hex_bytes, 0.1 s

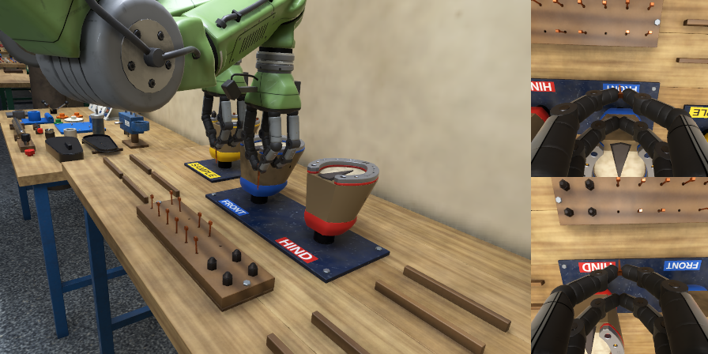R 16 185 606, 0 100 0, -60 0 80, 1, tips 19 -8 147, 18 9 147, -18 5 146, -18 -6 146. L -73 184 728, 0 100 -1, -60 1 80, 1, tips 18 9 146, 18 -8 146, -18 -5 146, -18 6 145. Base. Camera 346, 2 33 94, 100 -6 0

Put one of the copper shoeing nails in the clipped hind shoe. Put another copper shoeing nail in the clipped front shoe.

7167FC761800800800FFF80080080080080080080080080080080080071885C765800800800FED800800800800800800800800800800800800800800800
